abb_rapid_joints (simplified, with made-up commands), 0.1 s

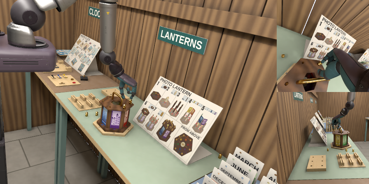R joints 1 55 1 118 23 -34 -5, 513 -19 182, 5 -2 -100, 95 -32 5, 13, tips 15 27 125, 15 67 126, 6 43 74, -10 40 66, -22 39 59. Torso joints 976. Base. Camera -32 -948 646, 51 78 -37, 86 -48 16
MoveAbsJ [0.6,55.3,1.5,118.1,23.0,-34.4,-5.5], v10, fine, tool0;
g_MoveTo 13.2;
Set_thumb [14.9,27.0,124.5];
Set_index [14.8,66.9,125.7];
Set_middle [6.2,43.5,73.7];
Set_ring [-9.9,40.3,65.7];
Set_little [-21.5,39.1,59.5];
Set_torso [975.8];
Set_base [0.0,0.0,0.0];

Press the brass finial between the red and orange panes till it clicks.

MoveAbsJ [0.8,57.2,1.7,117.4,22.4,-35.5,-5.0], v80, fine, tool0;
g_MoveTo 13.4;
Set_thumb [14.9,27.1,124.5];
Set_index [14.6,66.5,125.7];
Set_middle [6.2,43.7,73.6];
Set_ring [-10.0,40.5,65.7];
Set_little [-21.1,38.5,58.9];
Set_base [0.0,-0.1,0.0];
